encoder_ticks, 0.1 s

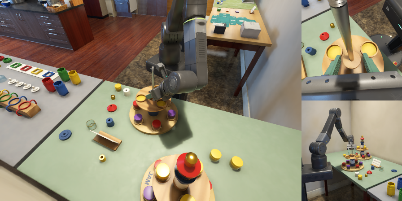R joints -46 49 92 -23 78 -21, 424 168 158, -12 -67 -73, -98 18 0, 56. Torso joints 458. Base. Camera 799 498 626, -51 -48 -72, -66 75 -3
1524,2606,3096,1787,2932,1809,56,458,0,0,2048

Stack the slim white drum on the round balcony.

1519,2600,3059,1797,2975,1799,56,458,0,0,2048
